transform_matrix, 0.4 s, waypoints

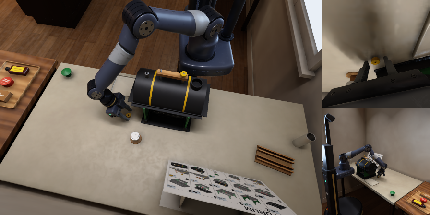R 394 -367 781, 8 49 -87, -99 17 0, 44. Base. Camera 799 -197 1630, -47 0 -88, -3 100 1
matrix: -0.150 -0.985 0.085 0.394 -0.852 0.172 0.494 -0.367 -0.501 0.002 -0.865 0.781; gripper: 0.044
base: 0.000 0.000 0.000

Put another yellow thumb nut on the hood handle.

matrix: -0.149 -0.985 0.085 0.394 -0.853 0.172 0.493 -0.367 -0.500 0.001 -0.866 0.779; gripper: 0.004
